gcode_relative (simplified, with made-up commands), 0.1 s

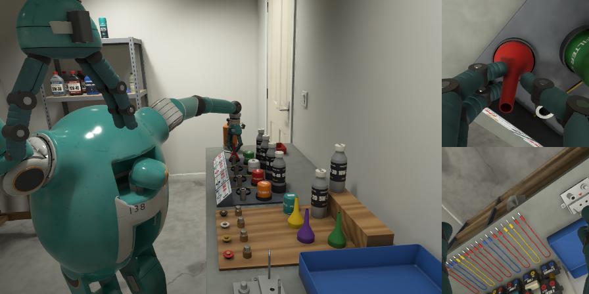R 388 -327 493, 0 0 -100, 0 100 0, 126, tips 0 -75 146, 12 74 147, -12 74 147. L -20 840 79, -5 2 -100, 96 -29 -5, 12, tips 0 14 146, 12 -16 146, -12 -14 146. Base. Camera 724 -546 572, -49 82 -29, 86 50 -4

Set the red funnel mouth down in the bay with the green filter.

T2 G91 G1 X0.0 Y0.0 Z0.0 A0.0 B0.0 C0.0 S23.4
T2 M100 (middle) 0.0 1.0 -0.2
